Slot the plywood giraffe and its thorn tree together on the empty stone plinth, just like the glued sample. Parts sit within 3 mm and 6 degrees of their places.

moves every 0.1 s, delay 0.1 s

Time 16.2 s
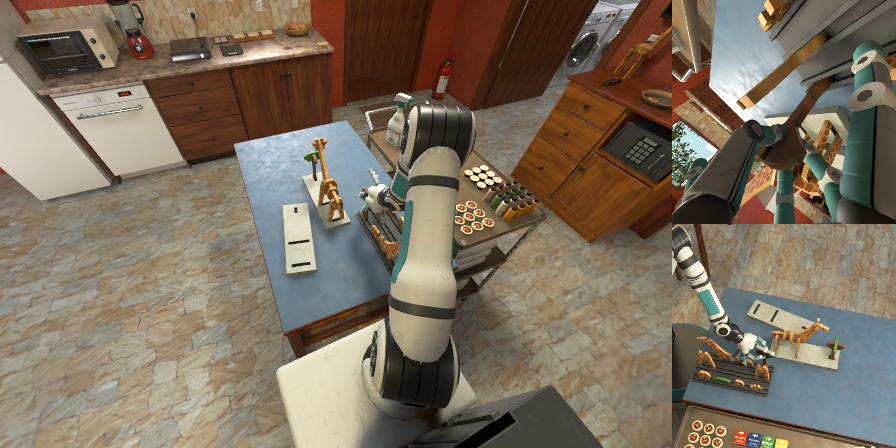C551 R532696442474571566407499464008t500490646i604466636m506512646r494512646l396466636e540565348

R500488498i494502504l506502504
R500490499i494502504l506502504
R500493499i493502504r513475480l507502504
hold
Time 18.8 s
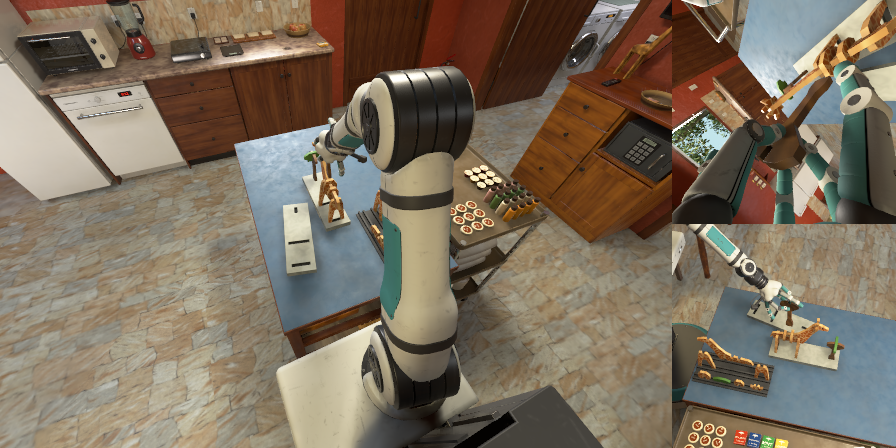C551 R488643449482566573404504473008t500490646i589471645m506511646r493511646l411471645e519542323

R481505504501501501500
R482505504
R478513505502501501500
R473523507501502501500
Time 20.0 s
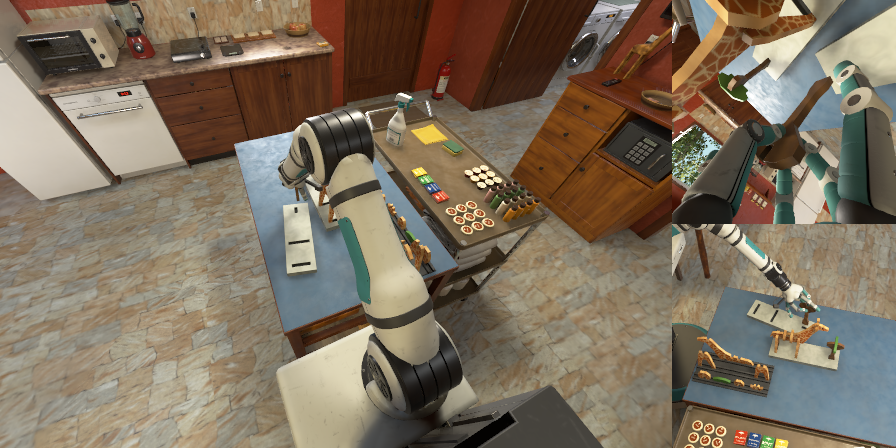C551 R459680454488570570402500483008t500490646i589471645m506511645r493511645l411471645e500566342

R495521497m491473479
R498511499
R500504499
hold
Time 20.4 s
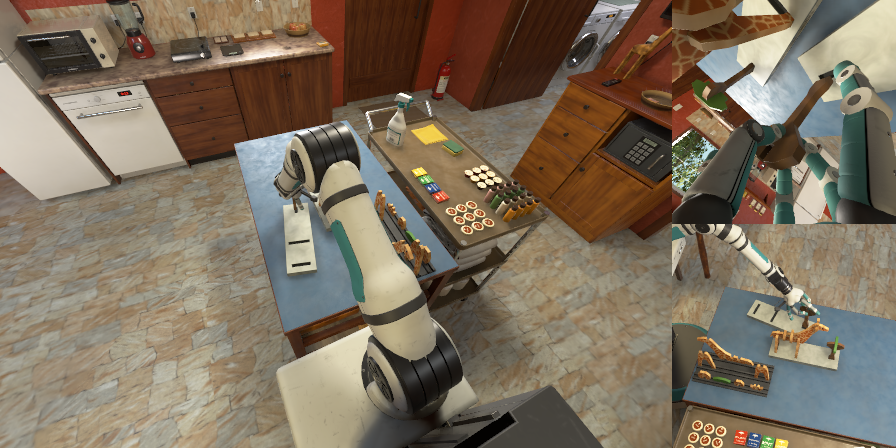C551 R456690453489571570401500484008t500490646i589471645m506511645r493511645l411471645e496573346

R502499499499500500500
R502499499m492473480r508474482
hold
hold
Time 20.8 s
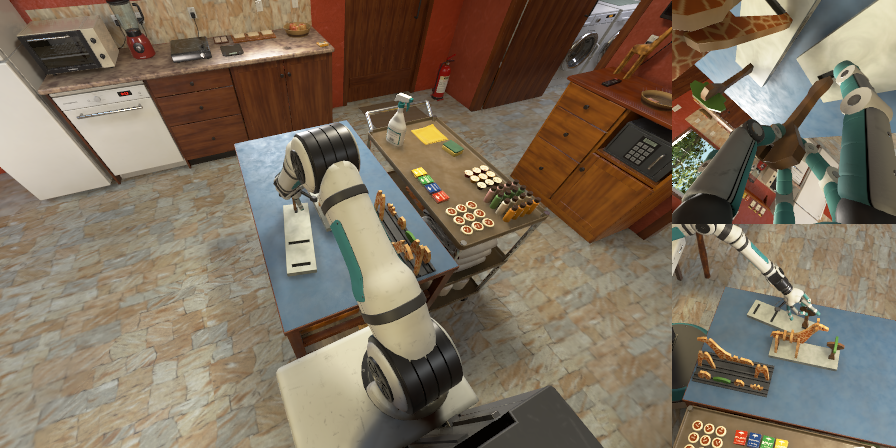C551 R456691453489571569401500484008t500489646i589471645m507510645r493511645l411471645e496573346

hold
hold
R503499500
hold
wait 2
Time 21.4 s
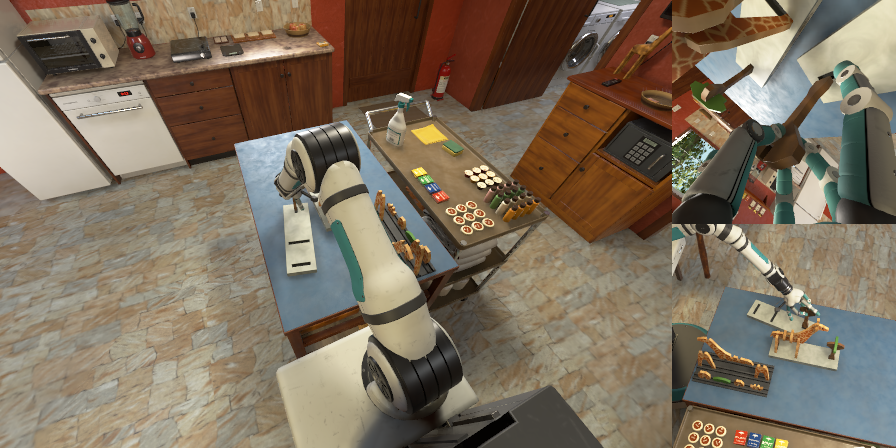C551 R456691453489571569401500484008t500489646i589471645m507510645r493510645l411471645e496573346

Rr507474482
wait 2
R502500498501501500500m493473481
R503501498501502500500
R502502498501502499500
R502503499
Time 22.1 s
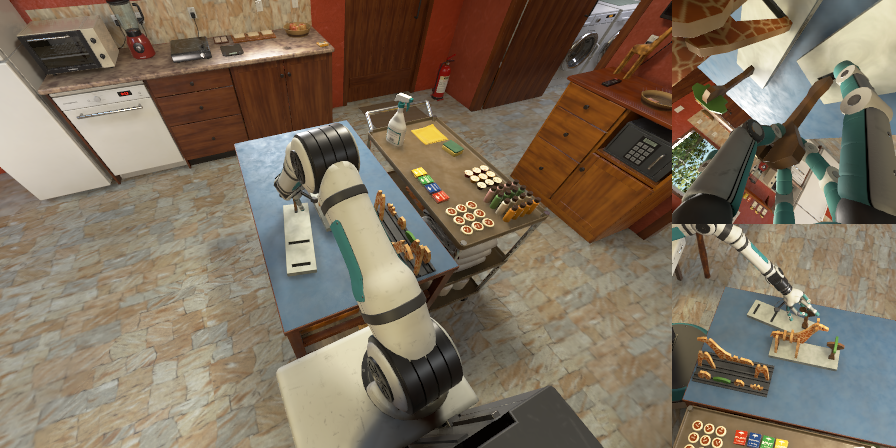C551 R456691453490571570401500485008t500489646i589471645m507510645r493510645l411471645e496573346

R501504499r506474483
R502504499
R501504499
R501504499
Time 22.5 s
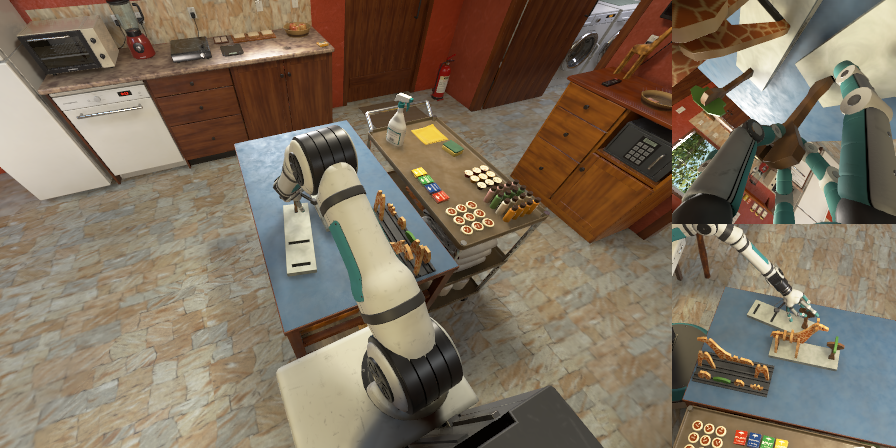C551 R456694453491571570401501486008t500489646i589471645m507510645r493510645l411471645e495575346

R501505499
R502507499
R502509499
R501499500500500500500t500531474m494472481r506474483
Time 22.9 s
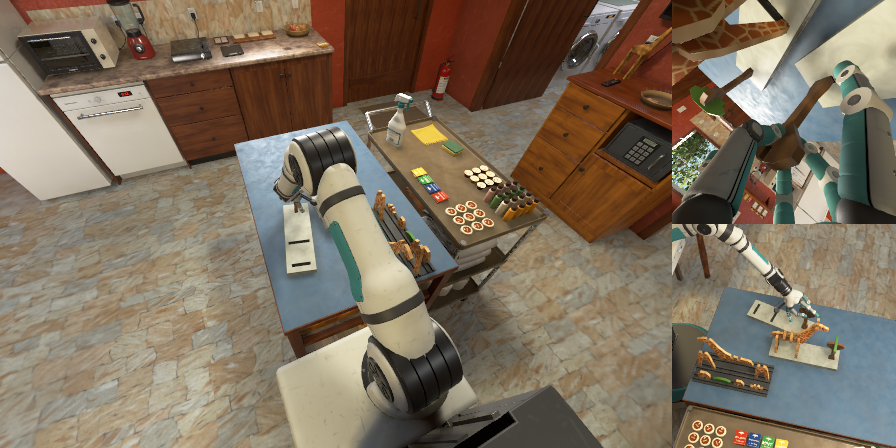C551 R456694453491570571401501486008t500489646i589471645m506510645r492510645l411471645e494576348

R502499500499500500500
hold
hold
hold
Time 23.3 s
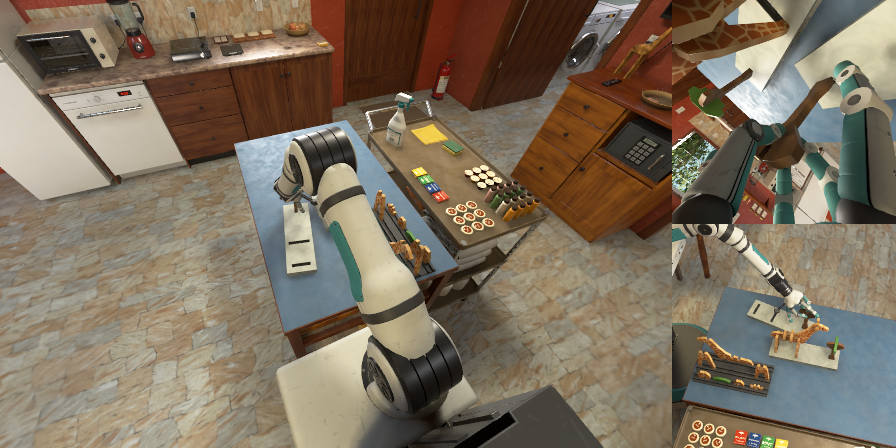C551 R456694453491571570401501486008t500489646i589471645m507510645r493510645l411471645e495575346

hold
hold
R502497499t500532474m495473482r505475484
R502496499
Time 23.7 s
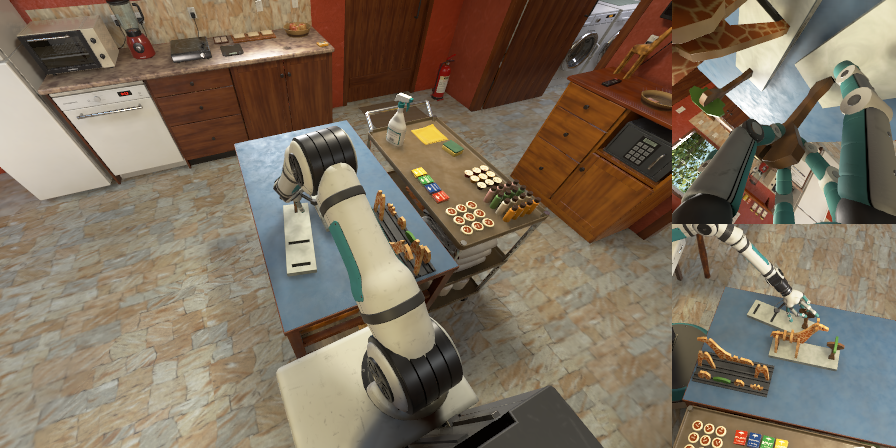C551 R457694453491571570401501486008t500489646i589471645m507510645r493510645l411471645e495575346

R501496498
R500498497500501499500
R500500498
R500503499500500499500
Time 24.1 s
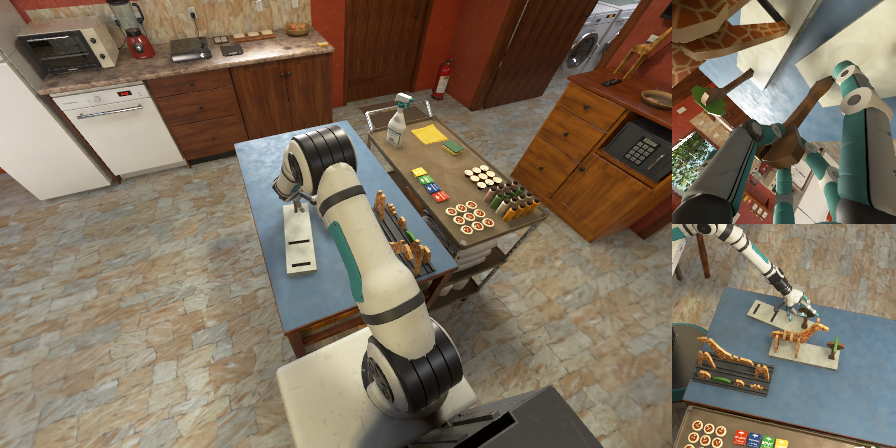C551 R456693452492571570401502487008t500489646i589471645m507510645r493510645l411471645e494575346

R501504500
R502504500
R502504499
R502504499
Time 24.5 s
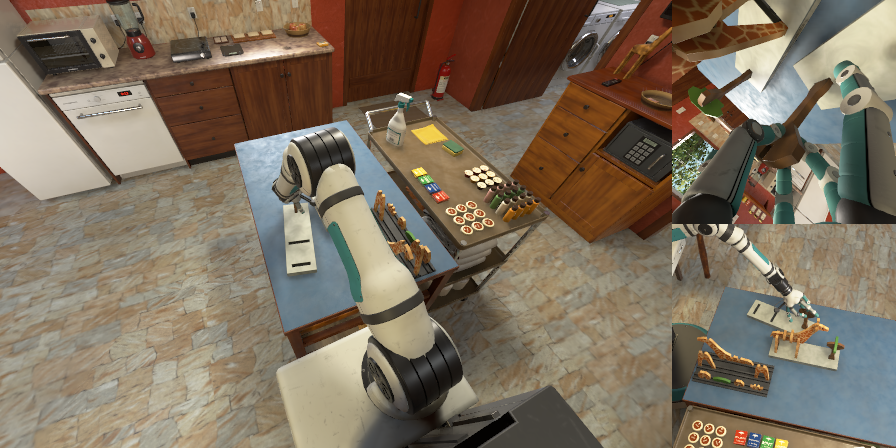C551 R456695452492571570401503486008t500489646i589471645m507510645r493510645l411471645e494576347

R501504499
R502504499
Rm496472482r504475484
hold
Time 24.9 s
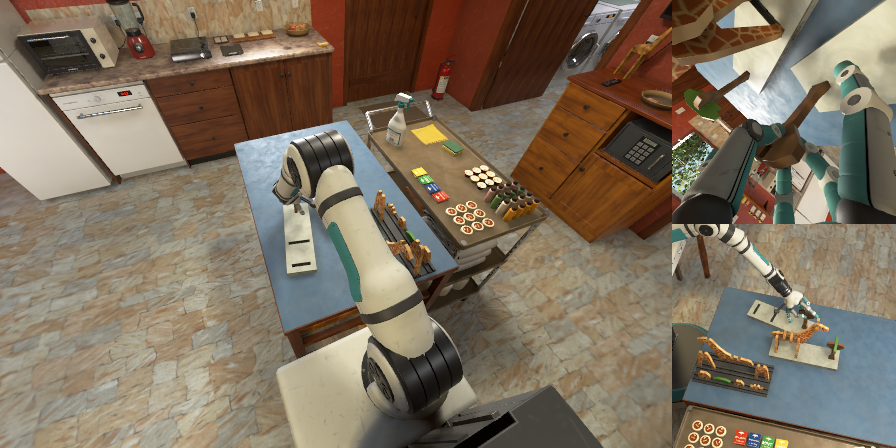C551 R456697452492571570401503486008t500489646i589471645m507510645r493510645l411471645e494577347

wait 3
Rt500520487m498484491r503486492
Rt500502499m500498499r500498499
Rt500499500m501500500r499500500
Rm501500500r499500500
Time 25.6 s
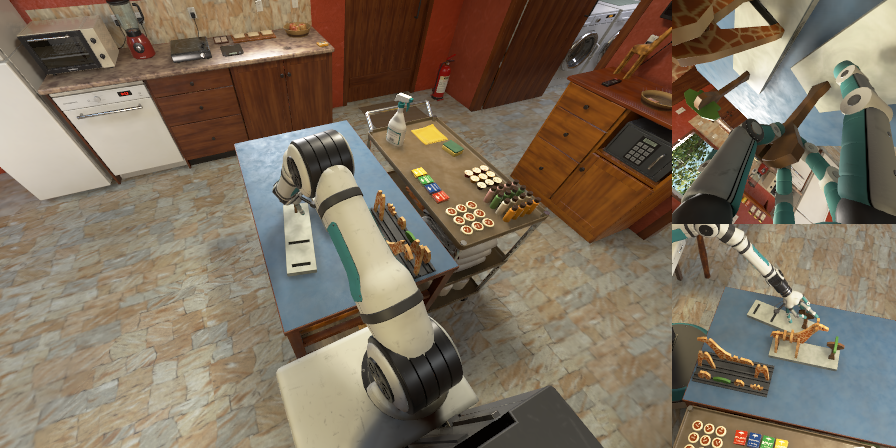C551 R456697452492571570401503486010t500487647i589471645m507511646r492511646l411471645e494577347

Rt500500499m501500500r499500500
Rt500500499m501501500r499501500
Rt500497499m503503500r497503500
Rt500494499i511496494m505505500r496506500l489496494
Rt500494499i516495491r496505500l487496492
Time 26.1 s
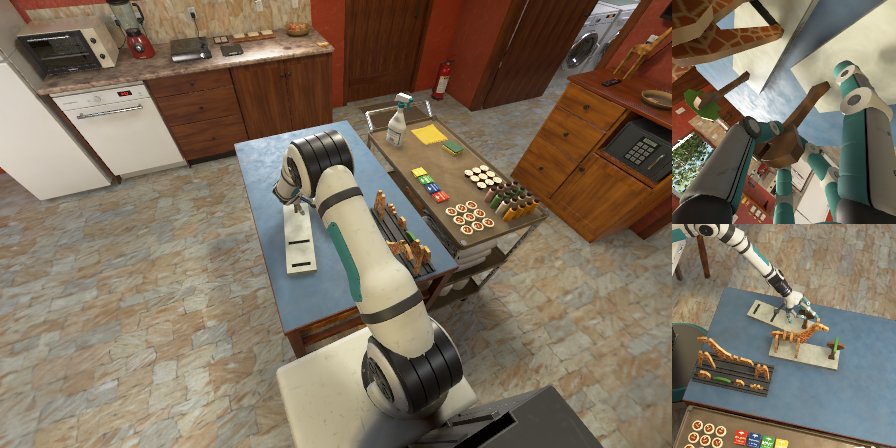C551 R456697452492571570401503486016t500484646i589471645m509513646r491513646l410471645e494577347

Rt500497501i517494489m502502501r498502501l484495490
Rt500499501i512496491r500500501l486495490
Ri509497492l489496492
Ri506498495
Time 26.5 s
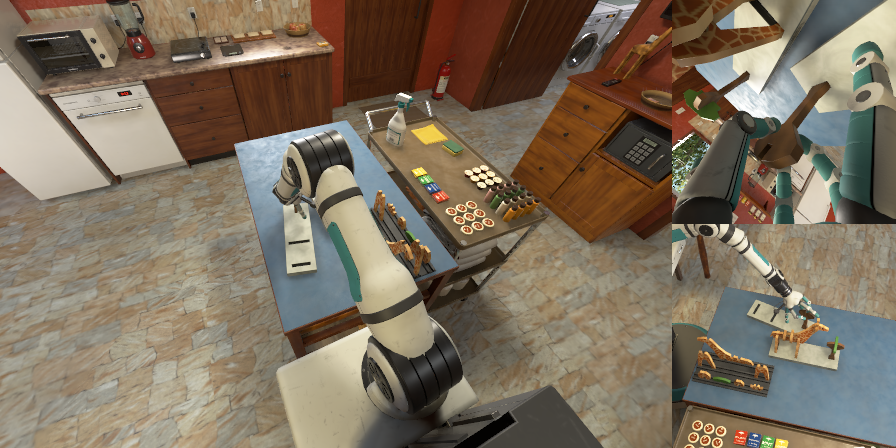C551 R456697452492571570401503486025t500480647i606465635m512516647r488517647l394466635e494577347

Ri504499496l497499497
hold
R501498499i501500499
R502495498
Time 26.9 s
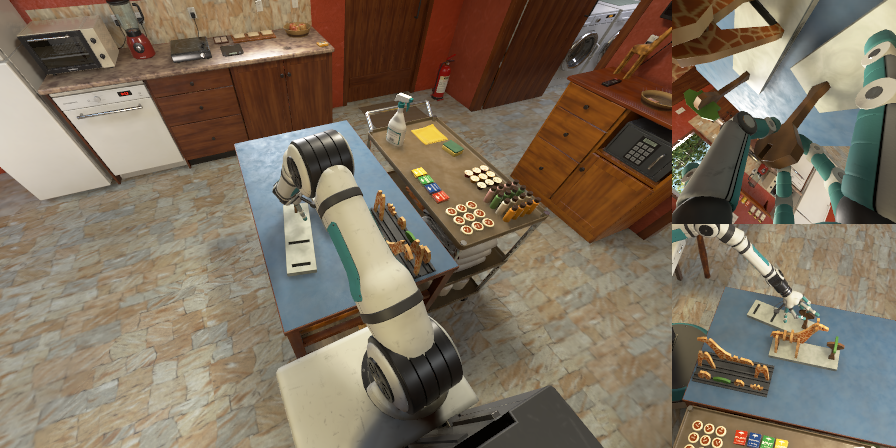C551 R456697452492571570401503486024t500480647i612464629m512516647r488516647l390464632e494577347

R503489497
R503483495l497499498
R502478493
R502474491l496499497
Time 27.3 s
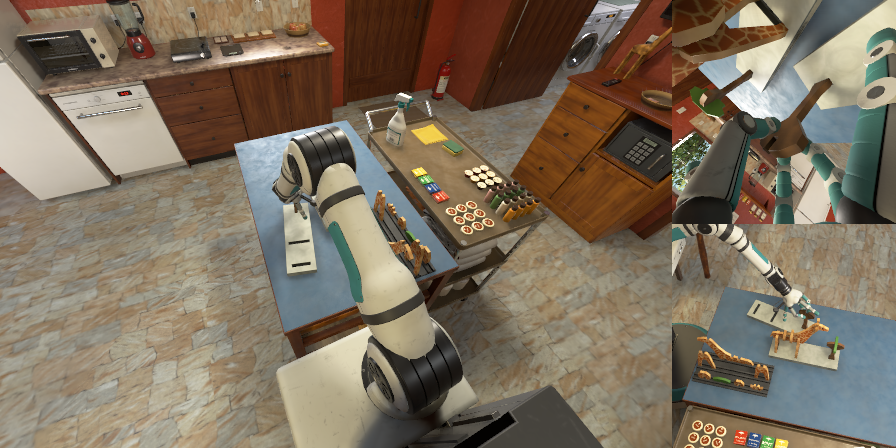C551 R457692451492571570401503486024t500480647i613463629m512516647r488516647l390464632e495572344

R504471492t500498500m502502500r498502500
R506468493t500496500m502504500r497503500l499500499
R510465496m502503500r498503500
R514461500500499500500l499500499
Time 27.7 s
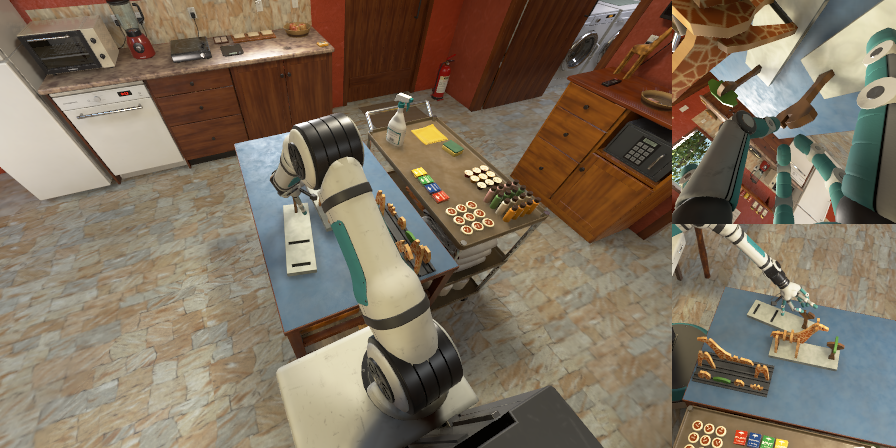C551 R457681448492571570401503486027t500478647i613463629m513517647r487517647l388463630e497565340

R520461503500498500500l497499497
R527466505499497500500
R536476505499497499500l497499497
R544488504499497499500
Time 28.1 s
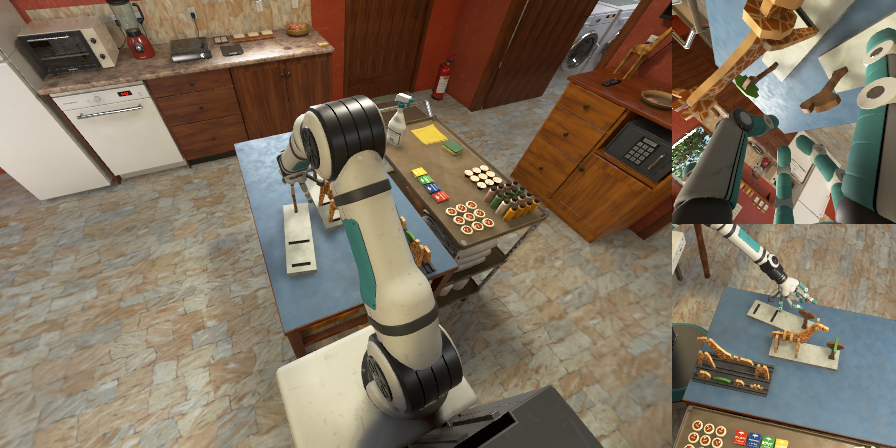C551 R467664450490571570401503483031t500476647i613463629m514519647r486519647l388464630e507554334

R550497502498496500500
R553501501498496500500
R555502498498496500500
R555503495499496500500
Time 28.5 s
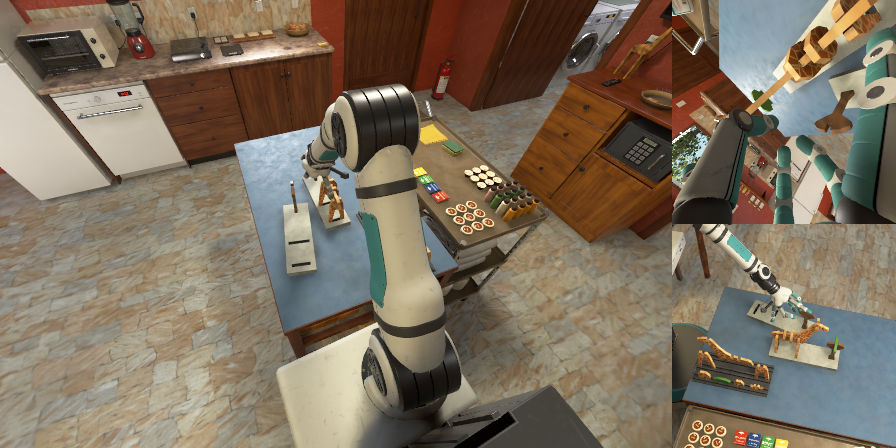C551 R485663451487572568402503478032t500476647i613463629m514519647r486519647l388464630e514551334

R554501493499496501500
R554501491500496501500
R553500488501496501500
R552499487502496501500
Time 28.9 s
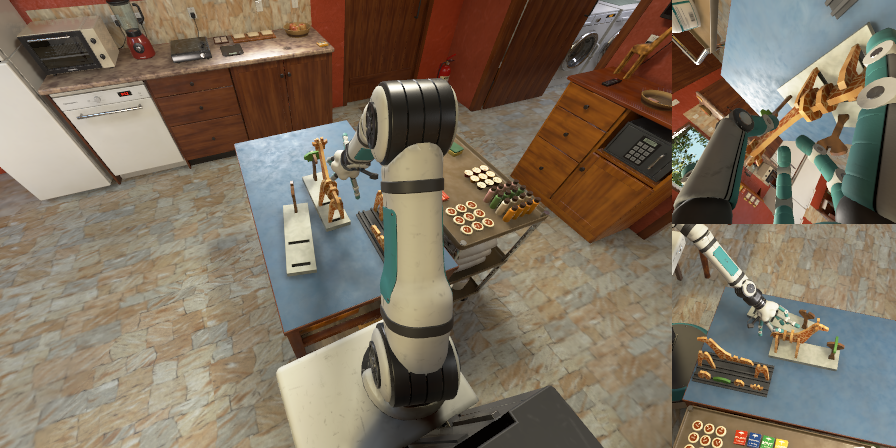C551 R507664448482573566404502472032t500476647i613463629m514519647r486519647l388464630e525549333

R550503487502496501500
R547510489501497501500
R542519491501498501500
R538528495500498500500
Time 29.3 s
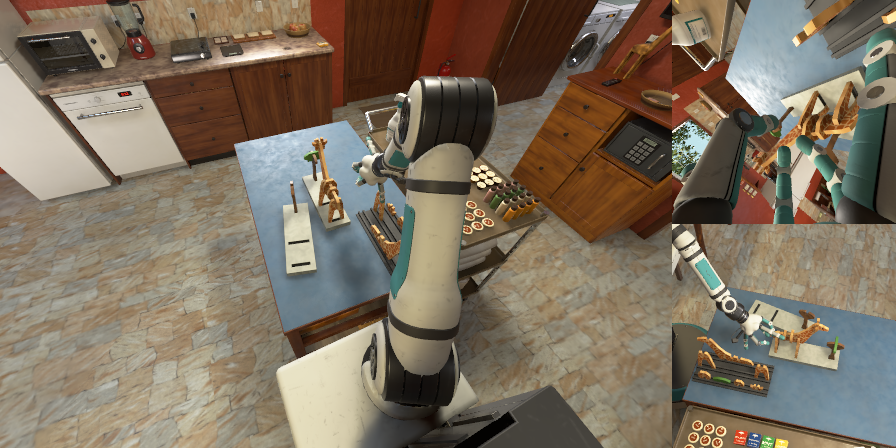C551 R530667443477571566406501466032t500476647i613463629m514519647r486519647l388464630e538549333

R534535496500498500500
R531537497500499501500
R527534497
R519527498500500500500
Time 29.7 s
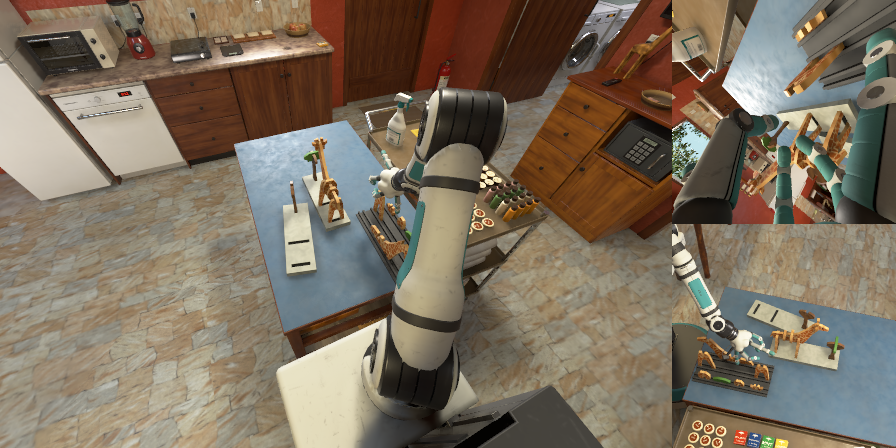C551 R543680442475571566407500464032t500476647i613463629m514519647r486519647l388464630e544556339

R510519499
R504510500
R501504499
hold
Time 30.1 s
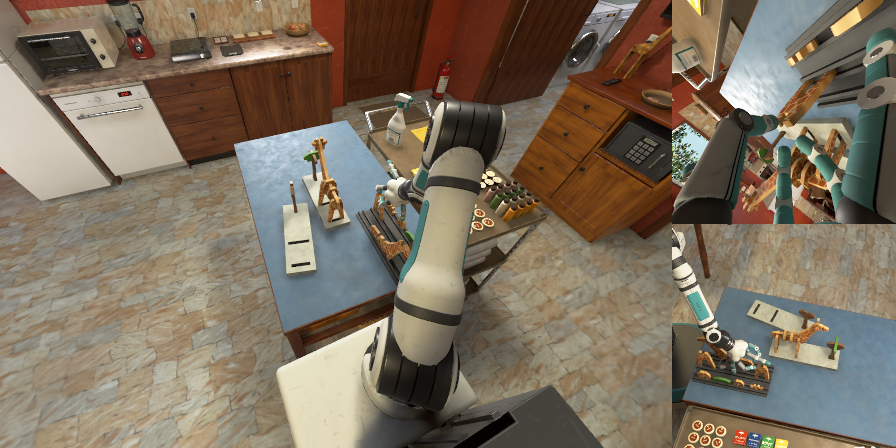C551 R548689442474571566407500464032t500476647i613463629m514519647r486519647l388464630e548562344

hold
R499499499
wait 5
R499499499
hold
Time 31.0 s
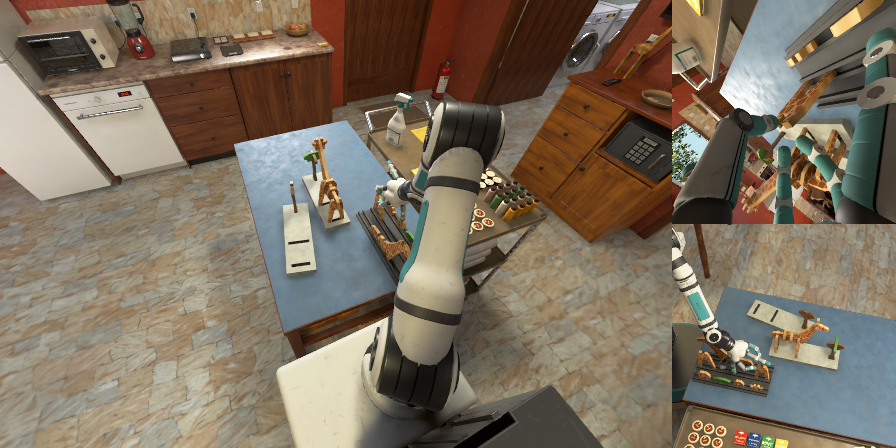C551 R548689442475571566407500464032t500476647i613463629m514519647r486519647l388464630e548562344

R499499498
hold
hold
R498509503
R497520507
